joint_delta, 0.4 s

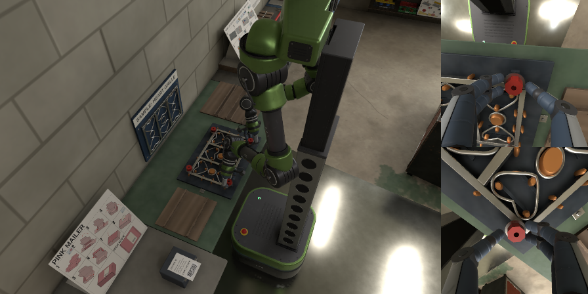R joints -23 -24 97 32 -91 58, 220 -108 847, 6 -3 -100, 76 -64 7, 35, tips 0 -26 146, 12 26 147, -12 25 146. L joints -33 -29 100 -30 -91 -54, 222 185 847, 1 -7 -100, 3 100 -7, 34, tips 0 26 146, 12 -26 147, -12 -25 146. Torso joints 825. Base. Camera -174 1029 2211, 29 -58 -76, -91 -42 -4

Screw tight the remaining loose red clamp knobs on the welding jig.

R386551465274313077499t500500500i500500500m500500500 L634547473720330901501t500500500i500500500m500500500 B500500500
